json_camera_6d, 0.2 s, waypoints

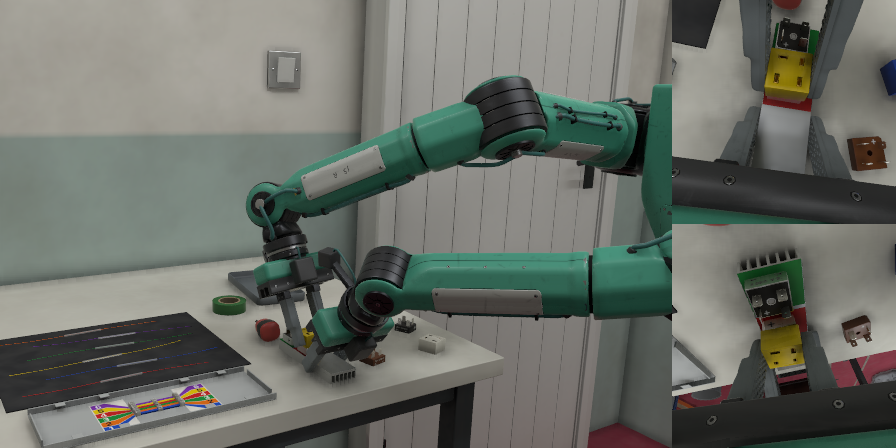R -39 170 1087, 27 95 -14, 83 -16 53, 32. L -17 202 1066, -39 62 68, 83 -9 55, 44. Camera 427, 3 -98 -20
{"right": {"position": [-0.039, 0.170, 1.087], "rotation": [-0.483, 0.263, 0.835, 0.832, -0.160, 0.532], "gripper": 0.032}, "left": {"position": [-0.017, 0.202, 1.066], "rotation": [-0.397, -0.782, 0.480, 0.832, -0.085, 0.549], "gripper": 0.044}}

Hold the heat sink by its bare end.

{"right": {"position": [-0.039, 0.162, 1.087], "rotation": [-0.525, 0.275, 0.805, 0.828, -0.054, 0.558], "gripper": 0.022}, "left": {"position": [-0.017, 0.215, 1.068], "rotation": [-0.402, -0.770, 0.495, 0.831, -0.079, 0.551], "gripper": 0.034}}
